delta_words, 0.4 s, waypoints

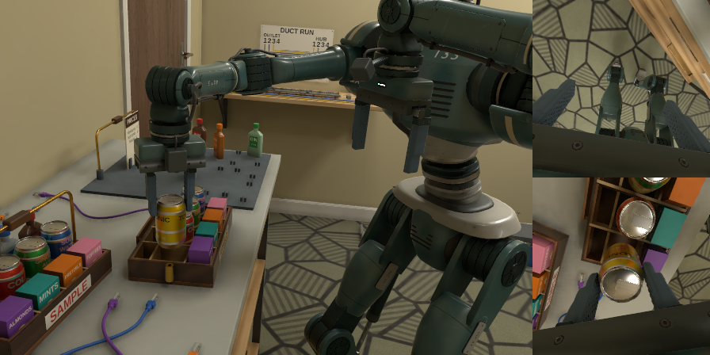R -146 347 758, 0 100 -1, 90 0 44, 52. L 198 211 708, 0 100 0, -48 0 88, 110. Base. Camera 1304, 2 35 94, 100 -6 0

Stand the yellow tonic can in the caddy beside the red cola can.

R right 1 down 37 away 3 tipaway 0 close 5 B500500500
